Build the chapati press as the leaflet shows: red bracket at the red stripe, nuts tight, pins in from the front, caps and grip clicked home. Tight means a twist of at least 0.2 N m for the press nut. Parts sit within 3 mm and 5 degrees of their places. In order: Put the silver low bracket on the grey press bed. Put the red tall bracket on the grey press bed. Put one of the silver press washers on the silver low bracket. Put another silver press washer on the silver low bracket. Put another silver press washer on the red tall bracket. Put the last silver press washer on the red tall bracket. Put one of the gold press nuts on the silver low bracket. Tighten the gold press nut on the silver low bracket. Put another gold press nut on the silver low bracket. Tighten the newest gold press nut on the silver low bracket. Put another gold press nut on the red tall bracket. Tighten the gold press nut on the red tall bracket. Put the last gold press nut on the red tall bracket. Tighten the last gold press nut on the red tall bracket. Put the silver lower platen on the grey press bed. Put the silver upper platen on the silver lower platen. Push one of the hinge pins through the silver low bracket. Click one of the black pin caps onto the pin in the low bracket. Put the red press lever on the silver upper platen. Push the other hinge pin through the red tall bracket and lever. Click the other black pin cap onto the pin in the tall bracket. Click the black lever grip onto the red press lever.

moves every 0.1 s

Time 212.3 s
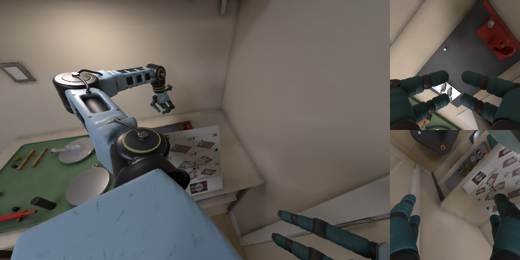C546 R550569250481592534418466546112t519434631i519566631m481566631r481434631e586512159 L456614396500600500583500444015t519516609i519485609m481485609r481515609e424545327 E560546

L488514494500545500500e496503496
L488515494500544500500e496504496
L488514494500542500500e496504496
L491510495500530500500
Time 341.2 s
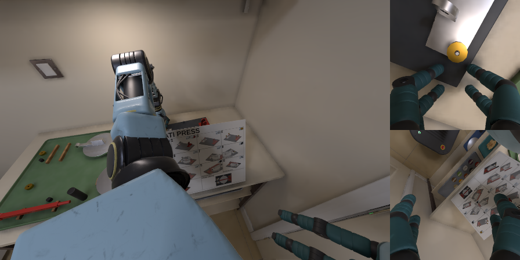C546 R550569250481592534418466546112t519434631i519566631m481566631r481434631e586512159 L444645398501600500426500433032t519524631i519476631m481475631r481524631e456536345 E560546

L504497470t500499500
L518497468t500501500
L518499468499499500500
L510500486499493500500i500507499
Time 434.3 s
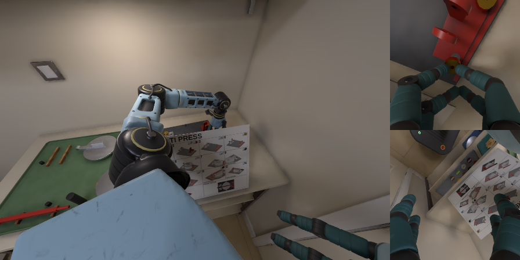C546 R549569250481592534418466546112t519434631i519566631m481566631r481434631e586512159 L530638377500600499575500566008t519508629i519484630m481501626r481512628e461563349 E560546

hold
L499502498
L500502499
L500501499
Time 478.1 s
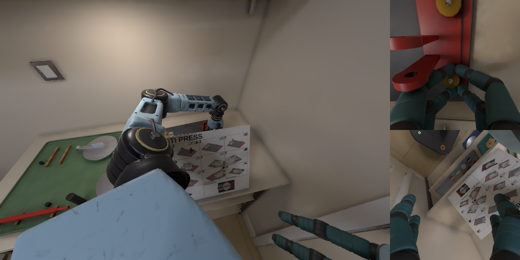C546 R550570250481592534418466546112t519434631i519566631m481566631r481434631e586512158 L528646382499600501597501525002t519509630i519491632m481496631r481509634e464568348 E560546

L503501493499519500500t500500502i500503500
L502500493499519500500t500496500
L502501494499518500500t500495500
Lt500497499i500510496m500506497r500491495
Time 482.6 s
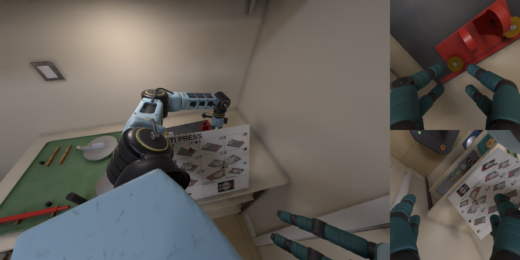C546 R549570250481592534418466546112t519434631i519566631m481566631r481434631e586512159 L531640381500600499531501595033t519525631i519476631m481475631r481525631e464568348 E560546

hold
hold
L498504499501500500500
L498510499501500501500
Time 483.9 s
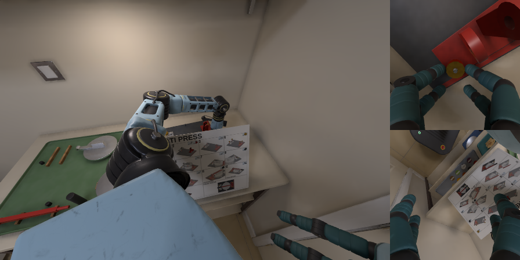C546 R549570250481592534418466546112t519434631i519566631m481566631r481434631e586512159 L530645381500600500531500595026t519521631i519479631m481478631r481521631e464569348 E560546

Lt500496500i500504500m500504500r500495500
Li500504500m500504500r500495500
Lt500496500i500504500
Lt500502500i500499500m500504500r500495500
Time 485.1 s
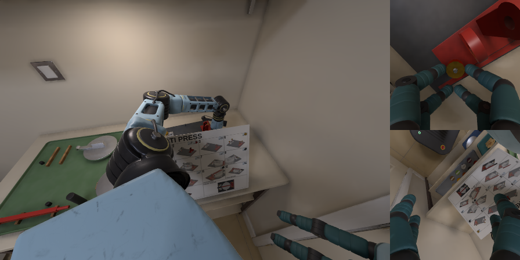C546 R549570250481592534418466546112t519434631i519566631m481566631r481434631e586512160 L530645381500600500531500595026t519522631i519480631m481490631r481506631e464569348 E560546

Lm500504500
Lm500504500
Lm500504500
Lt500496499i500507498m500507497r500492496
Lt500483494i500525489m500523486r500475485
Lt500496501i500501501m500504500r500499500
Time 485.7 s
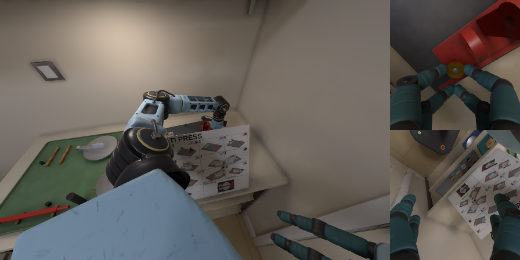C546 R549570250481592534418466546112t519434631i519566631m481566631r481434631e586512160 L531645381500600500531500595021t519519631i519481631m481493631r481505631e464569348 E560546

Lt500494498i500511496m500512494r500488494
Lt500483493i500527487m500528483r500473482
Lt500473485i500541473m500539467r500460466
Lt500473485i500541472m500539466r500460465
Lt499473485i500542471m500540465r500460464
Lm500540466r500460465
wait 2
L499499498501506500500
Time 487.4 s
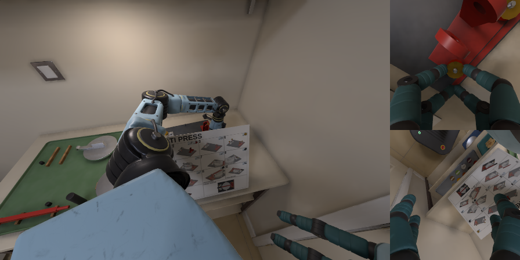C546 R549570250481592534418466546112t519434631i519566631m481566631r481434631e586512159 L530645379500600500560500580019t519518630i519483630m481495630r481504631e463569348 E560546

L499499498500508499500
L499499498501507499500
L499499498501507500500
L499499498
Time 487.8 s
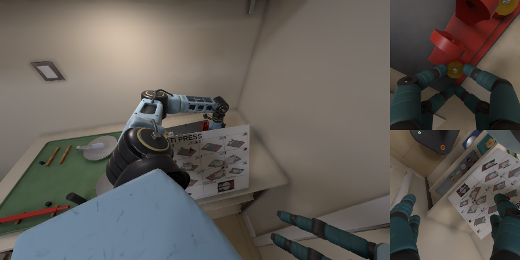C546 R549570250481592534418466546112t519434631i519566631m481566631r481434631e586512159 L530645379500600501565500576019t519518630i519483630m481495630r481504631e463568348 E560546

L499499498500504500500
hold
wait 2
Lt499486494i500524489m500523486r500476485
Lt500499500i500499500m500499500r500499500
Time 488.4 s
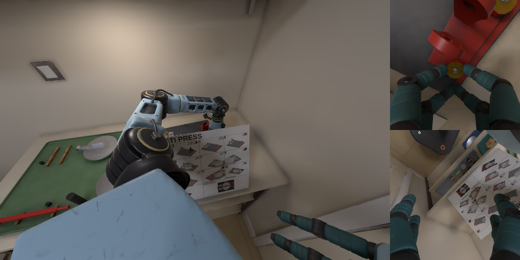C546 R549570250481592534418466546112t519434631i519566631m481566631r481434631e586512159 L529645379500600500566500575019t519518630i519483630m481494631r481504631e463568348 E560546

Lt500502500i500498500m500498500r500502500
L500499499t500504500i500496500m500496500r500504500
Lt500508500i500492500m500488499r500513499
Lt499510501i500491500m500485500r500518500
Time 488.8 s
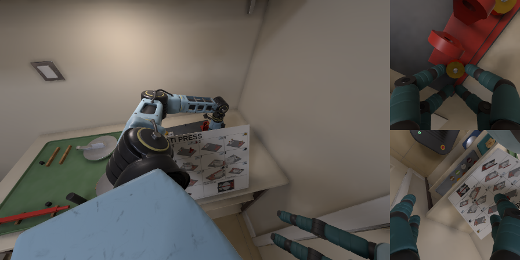C546 R549570250481592534418466546112t519434631i519566631m481566631r481434631e586512159 L530645379500600500567500574029t520523630i519478631m481489631r481509631e463568348 E560546

Lt499505501i500495500
Lt499498501i500501500m500492500
hold
hold
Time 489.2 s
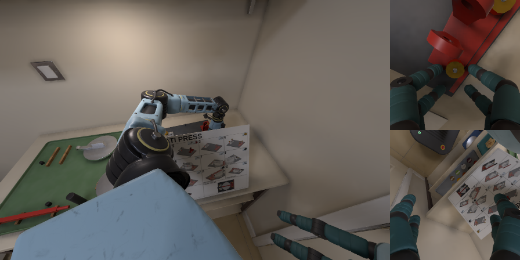C546 R549570250481592534418466546112t519434631i519566631m481566631r481434631e586512160 L530645379500600500567500574035t519526631i519475631m481477631r481524631e463568348 E560546

hold
hold
L499482499t500502500i500498501m500497501r500502500
L500464499m500497501
L500446499i500498500m500498500
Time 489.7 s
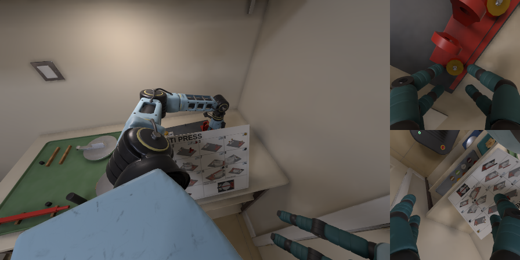C546 R549570250481592534418466546112t519434631i519566631m481566631r481434631e585512159 L529641379500600501567499574035t518526631i519475631m481474631r481525632e462567348 E560546

L500441498
L499455498
hold
hold
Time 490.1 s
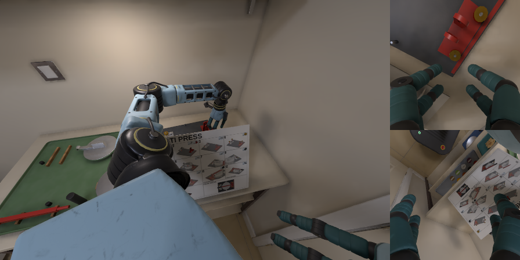C546 R549570250481592534418466546112t519434631i519566631m481566631r481434631e586512160 L530626379500600501567499574037t518526631i519474631m481474631r481526632e459562349 E560546

hold
hold
hold
L500499497
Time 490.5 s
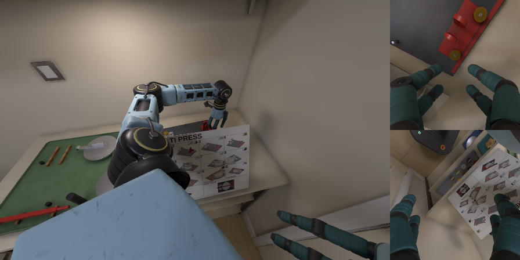C546 R549570250481592534418466546112t519434631i519566631m481566631r481434631e586512159 L530625379500600500567500574037t518526631i519474631m481474631r481526632e459562348 E560546

L500502495497503500500e503498501
L500506489491508501500e507497502
L500510484485515500500e511496503
L501511479480520498500e515495504
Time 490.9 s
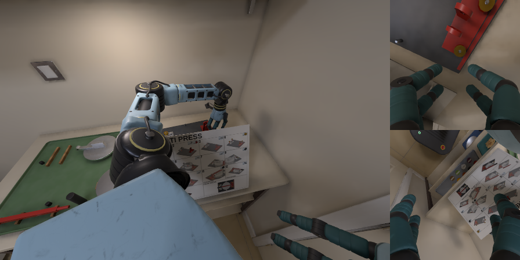C546 R549569250481592534418466546112t519434631i519566631m481566631r481434631e586512160 L530628375499599489575508566037t518527631i519474631m481474631r481526632e461562349 E560546

L502508478477524495500e516492504
L502503481476525492500e518490504
L502496488477524488500e518486504
L503489495481521485500e517484504
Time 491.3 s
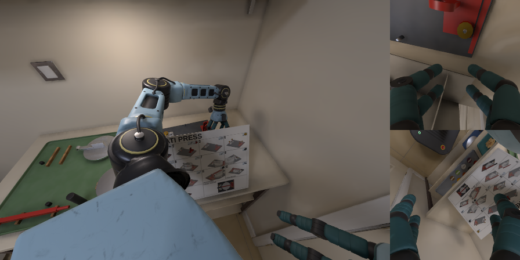C546 R549570250481592534418466546112t519434631i519566631m481566631r481434631e586512159 L531629369502593463591514539037t518527631i519474631m481474631r481526632e466559350 E560546

L503485503485517484500e513483502
L503484507490512485500e511485502
L502486508494508488500e507489501
L501490505497505492500e504493500
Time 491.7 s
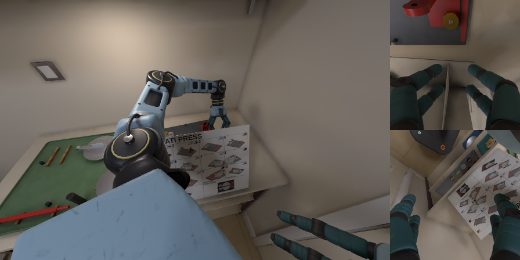C546 R549570250481592534418466546112t519434631i519566631m481566631r481434631e586512159 L532624371510587452597502525037t518527631i519474631m481474631r481526632e470553351 E560546

Le502496500
hold
hold
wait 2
B497501500
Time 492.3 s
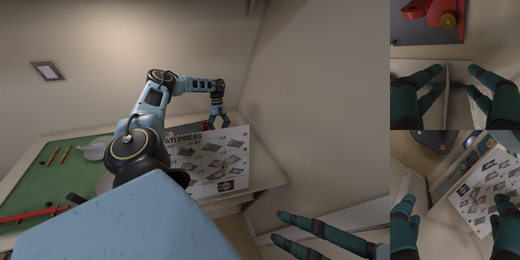C546 R549570250481592534418466546112t519434631i519566631m481566631r481434631e586512159 L532624372512586451597500523037t518527631i519474631m481474631r481526632e470553351 E560546

B490502499
B482504499
B474506498
B466508498
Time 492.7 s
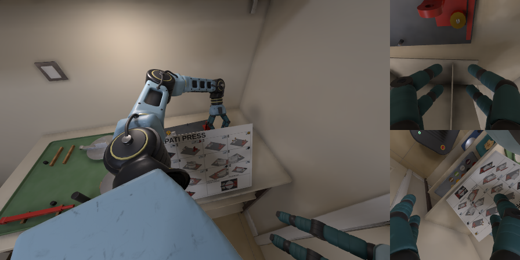C546 R549570250481592534418466546112t519434631i519566631m481566631r481434631e584512159 L531624371511586451597500523037t518527631i519474631m481474631r481526632e468552350 E560546

B459509497
B453511497
B447512497
B441514496
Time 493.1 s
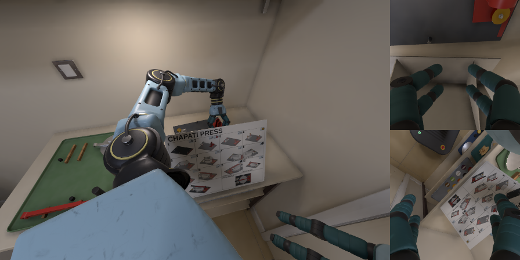C546 R549570250481592534418466546112t519434631i519566631m481566631r481434631e585512159 L531624371511586451597500523037t518527631i519474631m481474631r481526632e469553351 E560546

B437515496
B433516495
B430516496
B428516495
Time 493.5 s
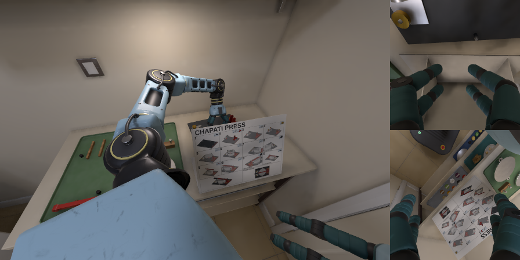C546 R549570250481592534418466546112t519434631i519566631m481566631r481434631e585512159 L532624372511586451597500523037t518527631i519474631m481474631r481526632e470553351 E560546

B427517495
B426517495
B427517495
B428517495
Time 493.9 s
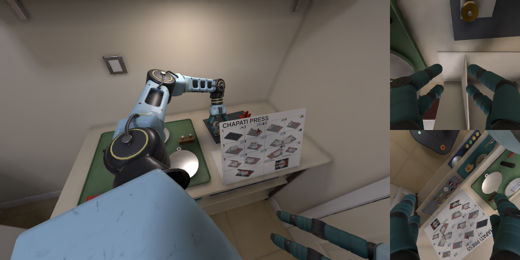C546 R549570250481592534418466546112t519434631i519566631m481566631r481434631e586512160 L532624372512586451597500523037t518527631i519474631m481474631r481526632e470553351 E560546

B431516496
B434515496
B439514496
L501499499 B443513496
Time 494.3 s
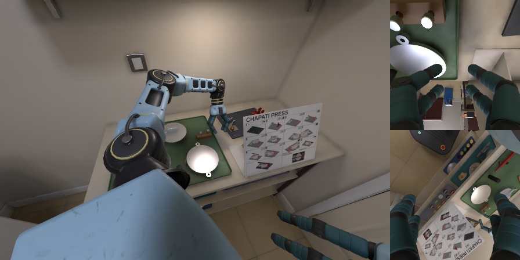C546 R550570250481592534418466546112t519434631i519566631m481566631r481434631e586512160 L532624372512586451597500523037t518527631i519474631m481474631r481526632e471553351 E560546

B449512497
B455511497
B462509497
B469507498
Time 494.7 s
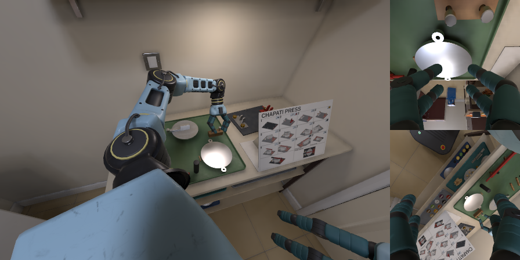C546 R550570250481592534418466546112t519434631i519566631m481566631r481434631e587512160 L532624372512586451597500523037t518527631i519474631m481474631r481526632e472553351 E560546

B477505499
B485503499
B493502499
hold
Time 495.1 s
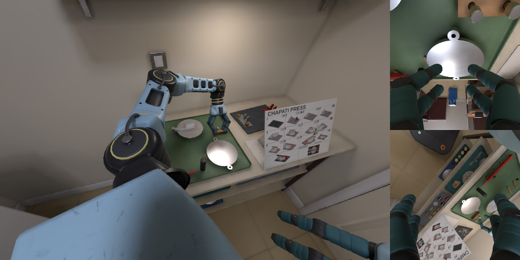C546 R550570250481592534418466546112t519434631i519566631m481566631r481434631e587512160 L533624372512586451597500523037t518527631i519474631m481474631r481526632e472553351 E560546

hold
hold
hold
hold
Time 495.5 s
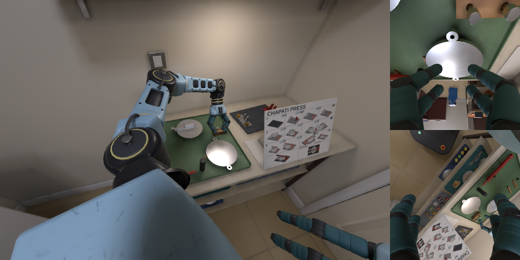C546 R549570250481592534418466546112t519434631i519566631m481566631r481434631e585512159 L532624372511586451597500523037t518527631i519474631m481474631r481526632e470553351 E560546

hold
hold
hold
L498518498501498500500
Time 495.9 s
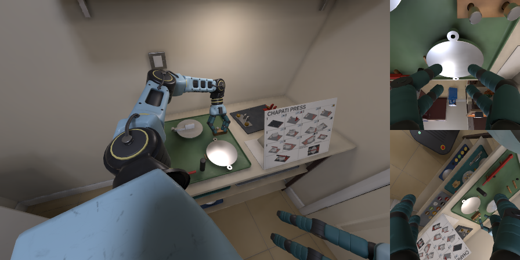C546 R549570250481592534418466546112t519434631i519566631m481566631r481434631e586512159 L532624372511586451597500523037t518527631i519474631m481474631r481526632e470553351 E560546

L496537496501495500500
L496551496
L497552497
L499543498
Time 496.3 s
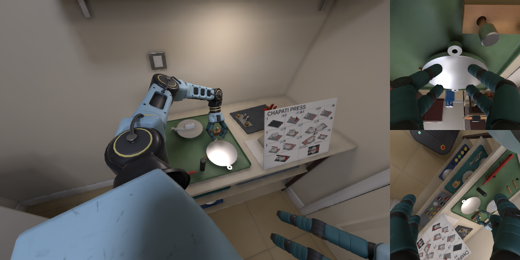C546 R549570250481592534418466546112t519434631i519566631m481566631r481434631e586512160 L531638371513586451596501527037t518527631i519474631m481474631r481526632e473557351 E560546

L500532499
L500518499
hold
hold
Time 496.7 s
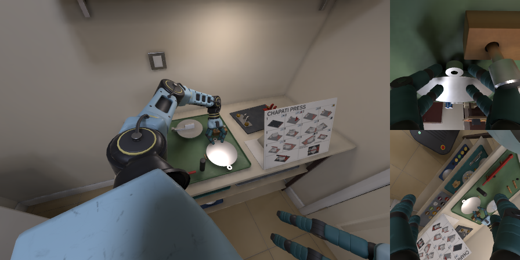C546 R549570250481592534418466546112t519434631i519566631m481566631r481434631e585512159 L531646371513586452596500527037t518527631i519474631m481474631r481526632e476561350 E560546

hold
hold
Lr500501499
Lt500495500i500505500m500505500r500494500
hold
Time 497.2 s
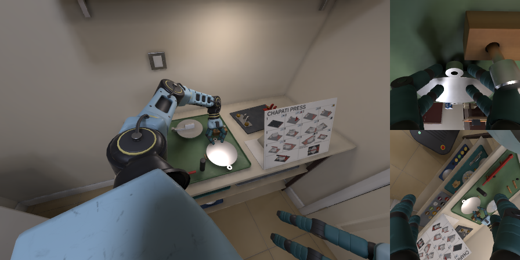C546 R549570250481592534418466546112t519434631i519566631m481566631r481434631e586512159 L531646371514587452596500527033t518524631i519475631m481476631r481524631e476561350 E560546

Lt500495500m500505500r500495500
Lt500495500i500505500m500505500r500495500
Lt500495500i500505500m500505500r500494500
Lt500495500m500505500
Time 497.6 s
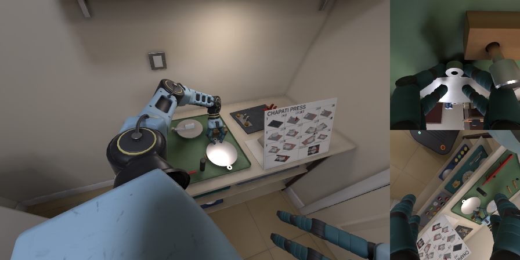C546 R549570250481592534418466546112t519434631i519566631m481566631r481434631e586512160 L531646371514587452596500527023t518519631i519480631m481481631r481518631e476561350 E560546

Lt500495500i500499500m500505500r500494500
Lt500500499i500499500m500505500r500494500
Lt500500499m500505500r500494500
Lm500505500r500494500
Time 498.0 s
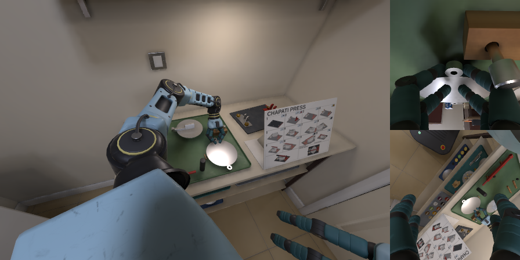C546 R549570250481592534418466546112t519434631i519566631m481566631r481434631e585512160 L531646371514587452596500527024t518518631i519479631m481487631r481512631e476561350 E560546

Lm500505500r500494500
Lm500505500r500494500
Lm500505500r500494500
Lm500505500
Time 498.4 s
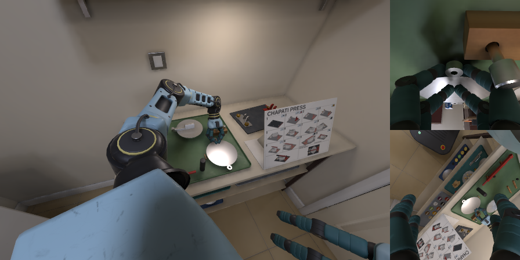C546 R549570250481592534418466546112t519434631i519566631m481566631r481434631e585512160 L531646371514587452596500527024t518518631i519479631m481492631r481506632e476561350 E560546

Lt500495499i500508498m500507497r500492497
Lt500484493i500526489m500523486r500476485
Lt500474486i500540476m500535472r500464470
L499499499t500472483i500542471m500538467r500461465
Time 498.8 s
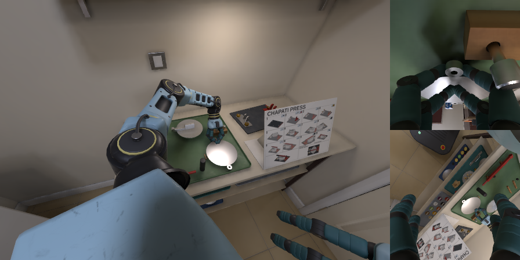C546 R549570250481592534418466546112t519434631i519566631m481566631r481434631e585512160 L531646371513587452596500527016t518515629i519483630m481494630r481504630e476561350 E560546

Lt500473485i500541472m500538468
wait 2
L500492498505500501500
L500484496509500502500
L501476493514500503500
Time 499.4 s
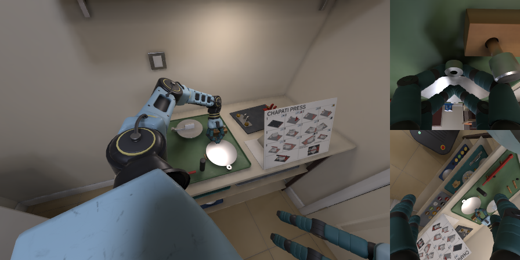C546 R549570250481592534418466546112t519434631i519566631m481566631r481434631e585512159 L531645371512589455596500528015t519514629i519483630m481495630r481504630e473559350 E560546

L501470490516501504500
L503463486520501505500
L504458482524501506500
L506456477527500507500
